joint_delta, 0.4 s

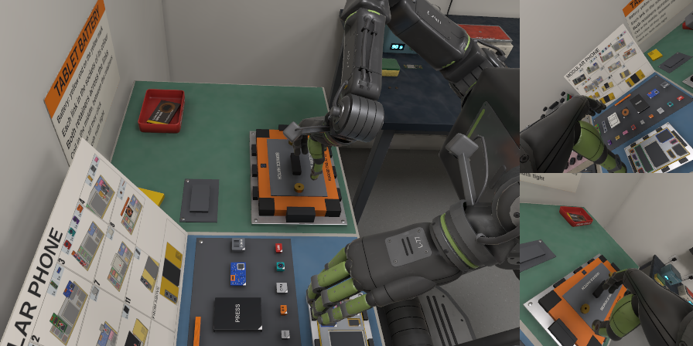R joints 123 8 -113 100 107 -103 157, 415 -66 111, -1 1 -100, 25 -97 -1, 58, tips 15 10 124, 24 84 125, 6 84 125, -10 40 66, -21 39 60. L joints 114 70 -72 118 88 -97 47, 409 297 248, 0 0 -100, -100 0 0, 96, tips 15 12 123, 21 -106 124, 4 -106 125, -13 -107 122, -28 -104 102. Torso joints 336. Base. Camera 575 534 710, -7 -68 -73, -100 3 7

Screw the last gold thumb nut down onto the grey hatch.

R651545488589615511482501t500499500i500501500m500501500r500500500l500500500 L500500500499500500499500 B500500500
